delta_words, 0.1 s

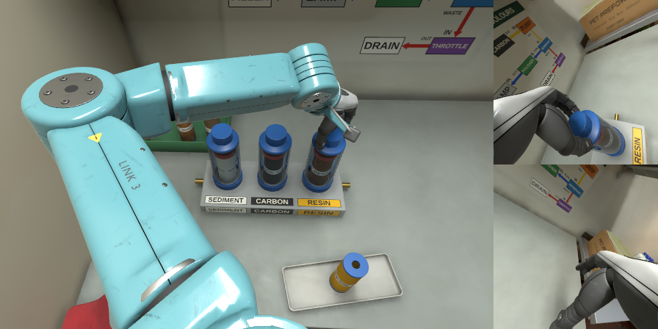R 513 413 138, 0 100 0, 53 0 85, 96, tips 15 -12 123, 21 106 124, 4 106 125. L 160 457 393, -1 100 0, -68 -1 -73, 51, tips 15 -14 124, 21 -80 126, 4 -80 125. Base. Camera 671, -2 82 58, 100 2 0

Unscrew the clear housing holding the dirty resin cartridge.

R right 0 L right 1 up 1 away 1 cw 21 open 1t499500500i500500500m500500500 B500500500
